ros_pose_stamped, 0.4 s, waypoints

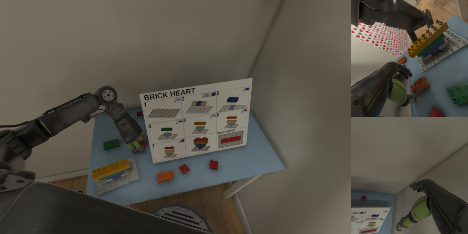R 585 -109 550, 0 0 -100, 100 0 0, 96, tips 15 -12 123, 21 106 124, 4 106 125, -13 107 122, -28 104 102. L 353 261 57, 15 -16 -98, 71 70 0, 50, tips 15 -14 125, 24 -79 125, 6 -80 126, -10 -40 66, -22 -39 60. Base. Camera 95 20 650, 58 15 -80, 25 -97 0
right_pose: {position: {x: 0.5850, y: -0.1093, z: 0.5496}, orientation: {x: -0.707, y: -0.707, z: 0.003, w: 0.001}}
right_gripper: {position: 0.0960}
right_thumb: {thumb_x: 0.0149, thumb_y: -0.0120, thumb_z: 0.1231}
right_index: {index_x: 0.0211, index_y: 0.1056, index_z: 0.1242}
right_middle: {middle_x: 0.0039, middle_y: 0.1062, middle_z: 0.1253}
right_ring: {ring_x: -0.0125, ring_y: 0.1067, ring_z: 0.1216}
right_little: {little_x: -0.0281, little_y: 0.1044, little_z: 0.1022}
left_pose: {position: {x: 0.3529, y: 0.2608, z: 0.0572}, orientation: {x: 0.384, y: 0.917, z: -0.044, w: 0.101}}
left_gripper: {position: 0.0500}
left_thumb: {thumb_x: 0.0154, thumb_y: -0.0144, thumb_z: 0.1245}
left_index: {index_x: 0.0236, index_y: -0.0792, index_z: 0.1254}
left_middle: {middle_x: 0.0063, middle_y: -0.0796, middle_z: 0.1256}
left_ring: {ring_x: -0.0098, ring_y: -0.0402, ring_z: 0.0660}
left_little: {little_x: -0.0216, little_y: -0.0389, little_z: 0.0595}
base: {forward: 0.0000, left: 0.0000, turn_left: 0.000}

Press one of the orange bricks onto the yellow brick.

right_pose: {position: {x: 0.5854, y: -0.1089, z: 0.5494}, orientation: {x: -0.707, y: -0.707, z: 0.003, w: 0.001}}
left_pose: {position: {x: 0.3545, y: 0.2609, z: 0.0522}, orientation: {x: 0.384, y: 0.917, z: -0.041, w: 0.103}}
left_gripper: {position: 0.0497}
left_thumb: {thumb_x: 0.0154, thumb_y: -0.0145, thumb_z: 0.1245}
left_index: {index_x: 0.0235, index_y: -0.0798, index_z: 0.1253}
left_middle: {middle_x: 0.0062, middle_y: -0.0790, middle_z: 0.1255}
left_ring: {ring_x: -0.0097, ring_y: -0.0403, ring_z: 0.0657}
left_little: {little_x: -0.0214, little_y: -0.0390, little_z: 0.0596}
base: {forward: 0.0000, left: -0.0001, turn_left: 0.000}
